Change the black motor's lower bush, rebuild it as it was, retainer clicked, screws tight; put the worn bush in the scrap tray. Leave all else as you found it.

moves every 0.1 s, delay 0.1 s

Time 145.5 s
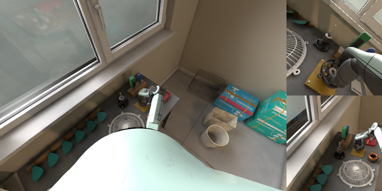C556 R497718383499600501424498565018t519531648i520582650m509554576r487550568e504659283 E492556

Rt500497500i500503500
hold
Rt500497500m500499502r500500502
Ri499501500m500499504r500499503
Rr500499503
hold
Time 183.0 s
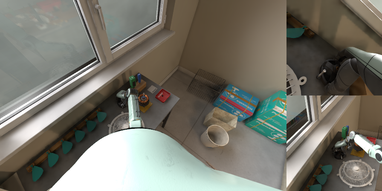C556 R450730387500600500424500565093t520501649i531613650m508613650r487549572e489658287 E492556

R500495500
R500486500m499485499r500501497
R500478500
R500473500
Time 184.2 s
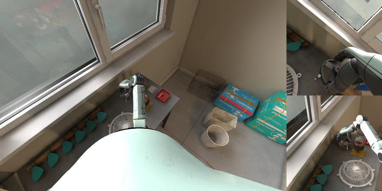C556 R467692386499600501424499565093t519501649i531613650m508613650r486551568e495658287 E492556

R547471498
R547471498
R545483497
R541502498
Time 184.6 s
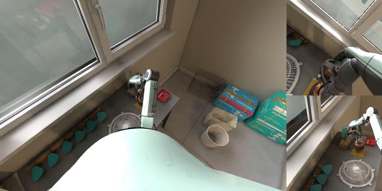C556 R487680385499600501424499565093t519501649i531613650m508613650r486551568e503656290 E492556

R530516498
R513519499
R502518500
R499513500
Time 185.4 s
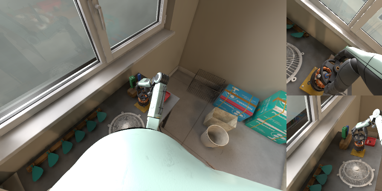C556 R497689384500600500424500565093t519501649i531613650m508613650r486551568e505657288 E492556

hold
hold
R500501499
R501503499
R501504499
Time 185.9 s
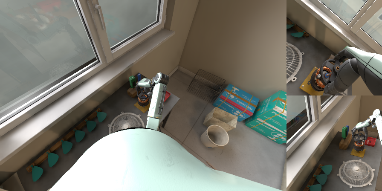C556 R497690384500600500424500565093t519501649i531613650m508613650r486551568e505657288 E492556

R501505499
R501505499t502529499i498484501m500485499r500501499
R500505499
R500505499
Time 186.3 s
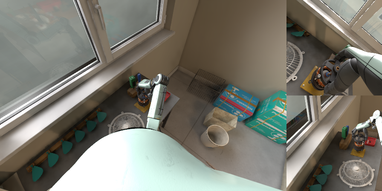C556 R498692383500600500424500565093t520501649i530613650m508613650r486552567e505657287 E492556

R500505499
R499505499
R499505499
R500505499
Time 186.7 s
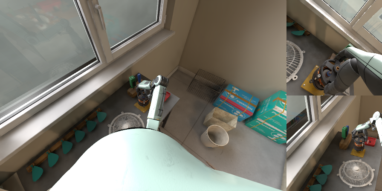C556 R498695383500600500424500565093t520501649i530613650m508613650r486552567e505658286 E492556

R500505499
R500505499
R499505500
R499505500
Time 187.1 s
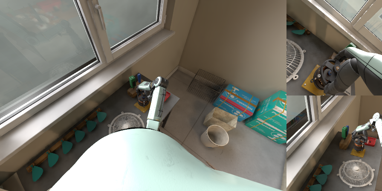C556 R497697383500600500424500565093t520501649i530613650m508613650r486552567e504658285 E492556

R500505499
R500505499
R500505499
R499505499
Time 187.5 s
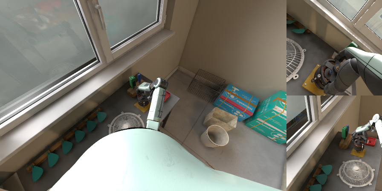C556 R497700383500600500424500565093t520501649i530613650m508613650r486552567e504658285 E492556

R500505499
R500505499
R500505500
R500505500
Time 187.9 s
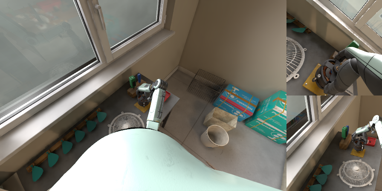C556 R497702382500600500424500565093t520501649i530613650m508613650r486552567e504659284 E492556

R500505500
R500505500t500529499
R500505500
R500505500
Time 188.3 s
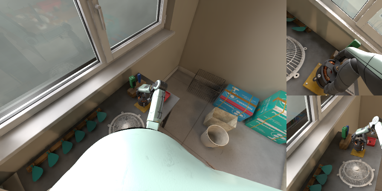C556 R497705383500600500424500565093t519501649i530613650m508613650r486552567e504659284 E492556

R500503499
R500501499
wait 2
R500501500t500515501i500492501m500492500
Rt501500500i500499500m500499500
Rt500499500i500501500m500501500
hold
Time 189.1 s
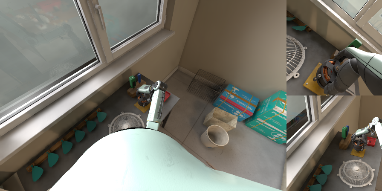C556 R497706383500600500424500565097t519499648i530615650m508615650r486552567e504659284 E492556

Rt500500501i500501500m500501500
Rt500499500i500501500m500501500
Rt500496500i500505500m500505500r500500501
Rt500492500i500505501m500508500r500498506
Ri500505500m500506500
Ri500501500m500501500r500499506
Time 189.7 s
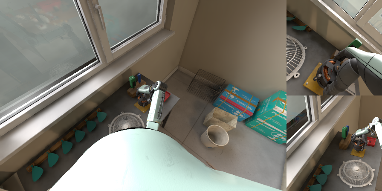C556 R497706382500600500424500565110t519493649i531622650m508621650r487550570e504659284 E492556

Ri500499500r500499506
Ri500502499r500499506
Ri500504498
Ri501505497
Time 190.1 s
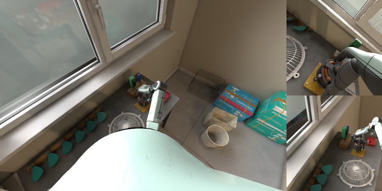C556 R497706383500600500424500565110t519490648i530619651m508621650r487549578e504659284 E492556

Ri501505497r500500501
R501493499t500505500m500496500
R500482500t500509500i500504499m500493500
R500473500t500511500m500490500
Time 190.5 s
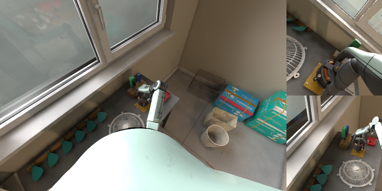C556 R497702382500600500424500565104t519496649i531620651m508617650r487549579e504659284 E492556

R500468500t500511500m501490500
R500467500500501500500t500510500m501489500
R500466500t500511500m500489500
R502468508499502500500t500511500m500489500
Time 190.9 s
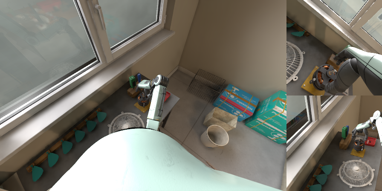C556 R497688382500600501425500566086t519509649i531624650m508604650r487549579e505658286 E492556

R505472522499506500500t500504500m500494500
R506478534500511500500t500505500i500495501m500498500r500500499
R506484541500514500500t500499500i500499500m500499500r500499500
R498488541500515500500t500502500i500497500m500496500
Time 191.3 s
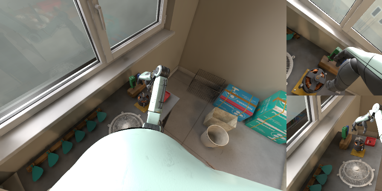C556 R500678396500600500436500577074t519515649i531620651m508598650r487549579e506652298 E492556

R487489538501515500500t500502500i500495499r500500501
R478489535501515500500i500491500
R471490531501515499500t500502500i500490500
R472492525501513499500t500502500i500490500
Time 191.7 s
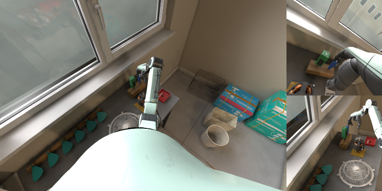C556 R492673411500600499455501589067t519517649i531612650m508594650r487548580e501646307 E492556

R477494518501510500500i500490500
R486496511501506500500i500490500
R494498504i500489500
Rt500506499i500498500m500496499r500500499
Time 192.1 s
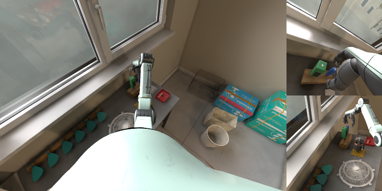C556 R485671417500600499464501593059t519518649i531598650m508594650r487548580e497644310 E492556

Rt501517498i500496500m500491498r500500496
Rt500499500m500501500r500499500
Ri500496500m500504501r500500501
hold
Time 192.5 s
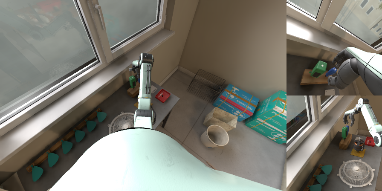C556 R485671417500600500464500593052t519523648i531595650m508592649r487548579e497644310 E492556

hold
hold
R490500491503502496500t500496500i500503500m500503500
R479501481507503491500t500494500i500506500m500506500
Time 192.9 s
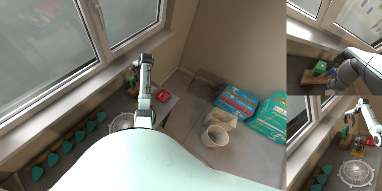C556 R483671415502600502465499594057t519518648i531594650m508594650r487548580e496645307 E492556

R471501474509503488500t500494500
R468501471510504487500
R467503471510504486500
R469508472509504486500
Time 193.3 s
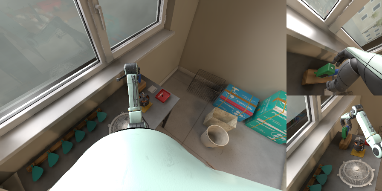C556 R471672404522596516469491595067t519513648i531600650m508599650r487548580e487655292 E492556

R475522478509504487500
R482537484508503489500
R490546491505502492500
R496550497504501495500
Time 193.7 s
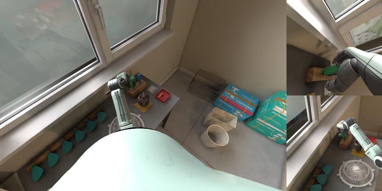C556 R464685397538589525472485595068t519513648i531600650m508599650r487548580e483661278 E492556

R499552500503501496500
R500549500503501496500
R500539499503500497500
R499529499502500498500
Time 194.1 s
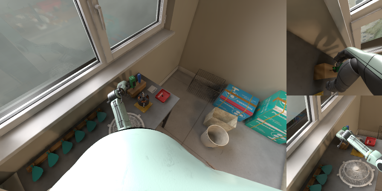C556 R464706397544585528473483595068t519513648i531600650m508600650r487548580e483662273 E492556

R500515500
hold
hold
R500500500
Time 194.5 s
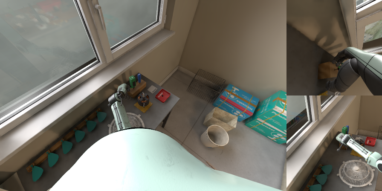C556 R464709397544585529473482595068t519513648i531600650m508600650r487548580e483662273 E492556

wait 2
R500500500
hold
R501500500
R504500502
R507500505
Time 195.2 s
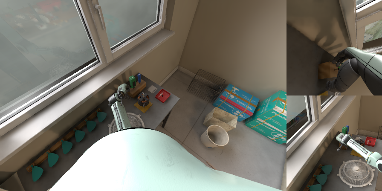C556 R464709397544585529473482595068t519513648i531600650m508600650r487548580e484662273 E492556

R508500506
R508500505
R505500503
hold
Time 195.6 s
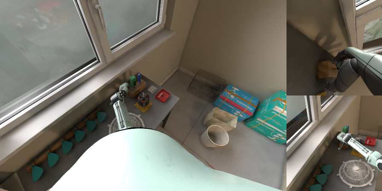C556 R467709399544585529473482595068t519513648i531600650m509599650r487548580e484662274 E492556

hold
R500500500
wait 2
R498484498498498502500
R496466497495495505500
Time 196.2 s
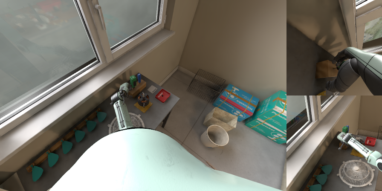C556 R467707399543586528472483594068t519513648i531600650m508599650r487548580e484662274 E492556

R497454498493493507500
R499450501491492509500
R500451510490491510500
R502454520489490511500
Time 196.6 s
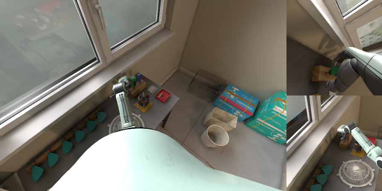C556 R465687400529593522462490592068t519513648i531600650m508599650r487548580e485660282 E492556

R503458525489490511500
R505463527489490511500
R514476525489490511500
R523491523489490511500
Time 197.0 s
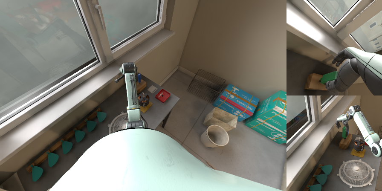C556 R468672410511599509449497586068t519513648i531600650m508600650r487548580e489649302 E492556

R523510518491492509500
R518527513494495507500
R509541506497497504500
R503546501
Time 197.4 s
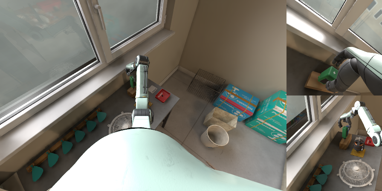C556 R474682416500600499441501581068t519513648i531600650m508600650r487548580e495643310 E492556

R500541499
R500530499501501500500
R500516500
hold
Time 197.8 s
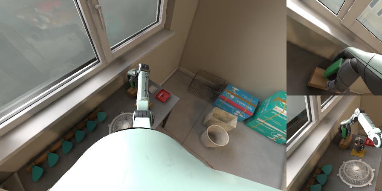C556 R475696416500600499442500581068t519513648i531600650m508600650r487548580e495645309 E492556

hold
hold
hold
hold
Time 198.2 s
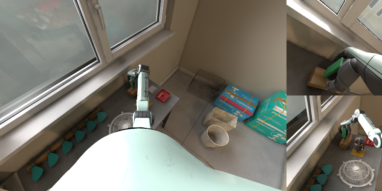C556 R475696416500600500442500581068t519513648i531600650m508600650r487548580e495645308 E492556

Rt500504500i500499500m500498500
Rt500507500i500495500m500495500
Rt500510500i500492500m500492500
Rt500511500i500490500m500490500
Rt500510500i500489500m500489500
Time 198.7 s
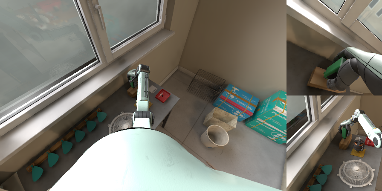C556 R475696416500600500442500581050t519522648i531592650m508591650r487548580e495645308 E492556

Rt500509500i500489500m500489500
Rt500509500i500489500m500490500
Rt501506499i500497499m500497499r500500499
Rt502522494i499492497m499492496r500500497
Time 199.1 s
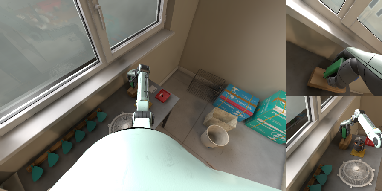C556 R474696416500600500442500581038t519526649i531583651m509584651r487549579e495645308 E492556

Rt504536488i498485495m499486493r500500496
Rt504535488i498484495m499484493
Rt504537487i498479494m499480493r500500497
Rr500500497
Rr500500497
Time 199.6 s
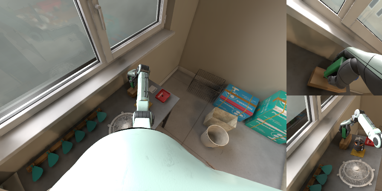C556 R475696416500600500442500581035t520529648i531584650m508584650r487549575e495645308 E492556

Rr500501497
R500498500r500501497
R500489500
R500479500r500501497
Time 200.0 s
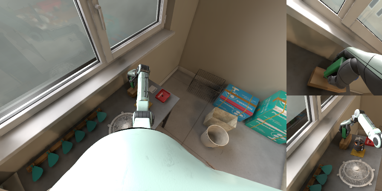C556 R475695415500600500442500581035t520529648i531584650m508584650r487550571e495645308 E492556

R500471500
R500467500
R500466500t503537487r500502499
R501467499
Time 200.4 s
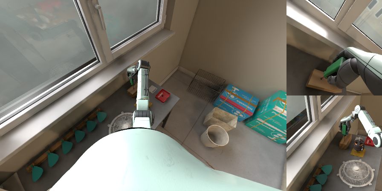C556 R475683416500600500442500581035t520529648i531584650m508584650r486550568e495644310 E492556

R507466494500503500500
R514464488500507500500
R523472479499511500500
R530484473499514500500
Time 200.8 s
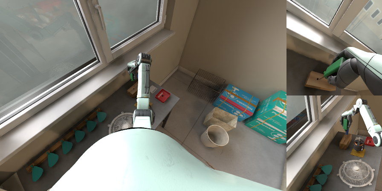C556 R479668412500600501448499585035t519529648i531584650m508584650r486552568e497645308 E492556

R533493471499515500500
R532497472499514500500
R525499478499512500500
R517499485499509500500
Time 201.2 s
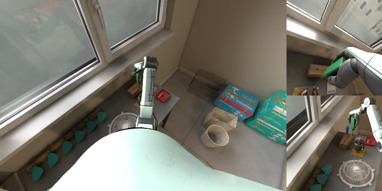C556 R492665400500600500467499595035t519529648i531583650m508584650r486552568e500652298 E492556

R509499492
hold
R500500500500500499500
hold
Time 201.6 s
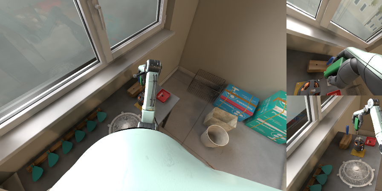C556 R496665397499600500473500596035t519529648i531583650m508584650r486552568e501653296 E492556

hold
hold
R502498499
R503499498
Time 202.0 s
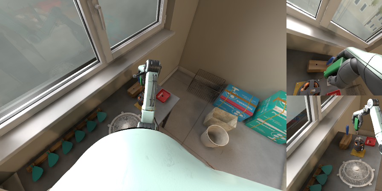C556 R496665397500600500473500596035t519529648i531583650m508584650r486552568e501653296 E492556

R502502498
R501506499
R500507500
R500506500
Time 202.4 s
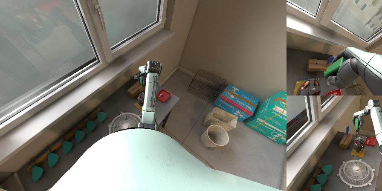C556 R497668397500600500473500596035t519529648i531583650m508584650r486552568e501654295 E492556

R500503500
hold
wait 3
R500501499
R500503499
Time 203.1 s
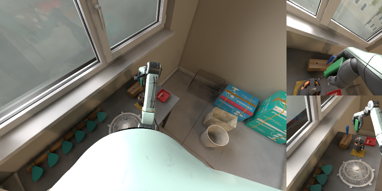C556 R497669397500600500473500596035t519529648i531583650m508584650r486552568e501654294 E492556

hold
hold
hold
R500504500
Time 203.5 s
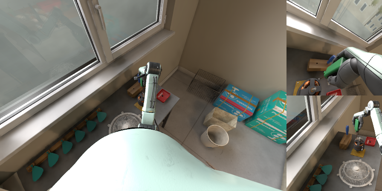C556 R497669397500600501473499596035t519529648i531583650m508584650r486552568e501654295 E492556

hold
hold
R500505500
hold
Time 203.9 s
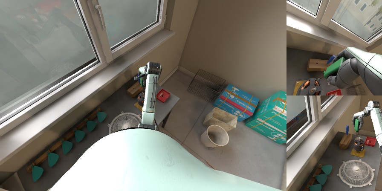C556 R497669397500600501473499596035t519529648i531583650m508584650r486552568e501654295 E492556

hold
hold
hold
hold
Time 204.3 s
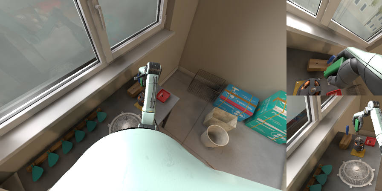C556 R497669397500600501473499596035t519529648i531583650m508584650r486552568e501654295 E492556

R499505500
hold
R500505500
hold
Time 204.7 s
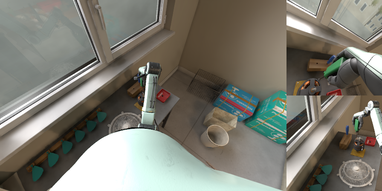C556 R497669397500600501473499596035t519529648i531583650m508584650r486552568e501654295 E492556

hold
hold
hold
hold
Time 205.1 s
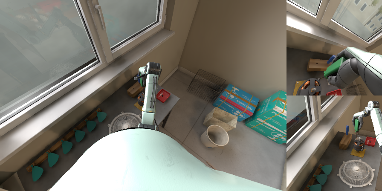C556 R497669397500600501473499596035t519529648i531583650m508584650r486552568e501654295 E492556

hold
R500499500
R500492500
R500487500
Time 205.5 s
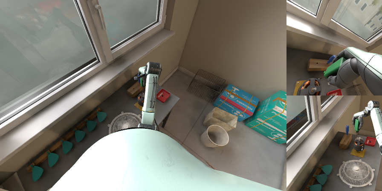C556 R497668397500600500473500596035t519529648i531583650m508584650r486552568e501654295 E492556

R500485499
R500489499
hold
hold
